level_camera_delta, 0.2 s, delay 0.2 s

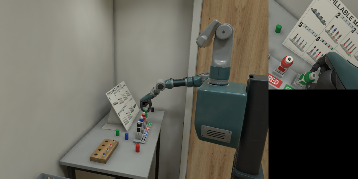R 88 504 1282, 2 100 1, -97 2 25, 11, tips 14 27 124, 18 61 125, 7 45 70, -10 41 62, -22 41 56. Base. Camera 617, 0 26 97, 100 -1 0

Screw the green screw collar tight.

R500499499500500500506t504495500i497506500r500500500l501500499 B500500500
